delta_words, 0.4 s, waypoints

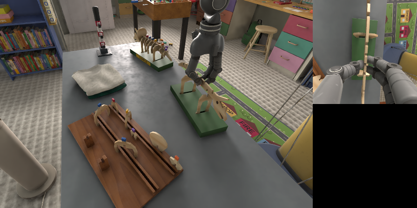R 174 354 527, 7 100 3, 95 -7 31, 0, tips 0 -12 176, 15 11 177, -15 11 178. Camera 500, 1 67 74, 100 -2 0

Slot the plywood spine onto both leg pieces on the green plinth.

R right 1 down 1 near 3 tipaway 3 tipleft 1t500520490i500484492m500484493
